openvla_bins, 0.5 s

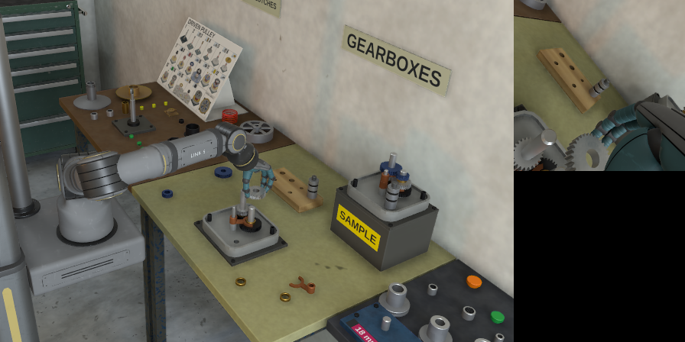R -1 50 1486, -6 86 51, 77 -28 57, 41, tips 13 11 105, 20 65 106, 5 65 105. Base. Camera 947, 6 -86 -51

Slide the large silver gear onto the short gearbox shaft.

121 134 128 130 127 129 83 128 128 128 128 128 128 128 128 128 128 128 128
